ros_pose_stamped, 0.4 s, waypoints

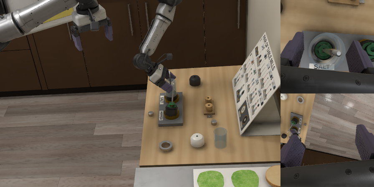R 525 34 1463, 0 0 -100, 0 -100 0, 94. L 202 456 950, 41 58 -70, 81 -58 0, 78. Base. Camera 1762 -337 2127, -76 31 -57, 44 89 -11
right_pose: {position: {x: 0.5245, y: 0.0338, z: 1.4629}, orientation: {x: -1.000, y: 0.000, z: 0.000, w: 0.000}}
right_gripper: {position: 0.0940}
left_pose: {position: {x: 0.2024, y: 0.4560, z: 0.9502}, orientation: {x: -0.821, y: -0.421, z: -0.341, w: 0.177}}
left_gripper: {position: 0.0778}
base: {forward: 0.0000, left: 0.0000, turn_left: 0.000}

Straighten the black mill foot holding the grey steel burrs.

right_pose: {position: {x: 0.5244, y: 0.0338, z: 1.4629}, orientation: {x: -1.000, y: 0.000, z: 0.000, w: 0.000}}
left_pose: {position: {x: 0.1931, y: 0.4145, z: 0.9835}, orientation: {x: -0.789, y: -0.466, z: -0.356, w: 0.184}}
base: {forward: 0.0001, left: 0.0000, turn_left: 0.000}
